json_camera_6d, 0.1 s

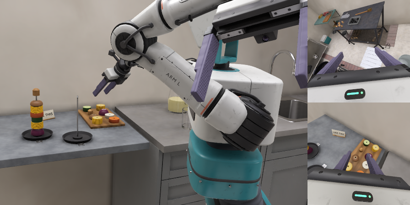R -253 -50 1503, -60 55 58, 60 -16 78, 61. L 120 -25 407, -30 80 -53, -78 12 62, 128. Base. Camera 494, 6 -97 -25
{"right": {"position": [-0.253, -0.050, 1.503], "rotation": [-0.527, -0.817, 0.234, 0.603, -0.165, 0.781], "gripper": 0.061}, "left": {"position": [0.120, -0.025, 0.407], "rotation": [-0.553, -0.593, -0.586, -0.778, 0.117, 0.617], "gripper": 0.128}, "base": [0.000, 0.000, 0.000]}

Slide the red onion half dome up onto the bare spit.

{"right": {"position": [-0.244, -0.032, 1.553], "rotation": [-0.480, -0.840, 0.254, 0.657, -0.152, 0.738], "gripper": 0.061}, "left": {"position": [0.119, -0.025, 0.407], "rotation": [-0.553, -0.593, -0.586, -0.778, 0.117, 0.617], "gripper": 0.128}, "base": [0.000, 0.000, 0.000]}
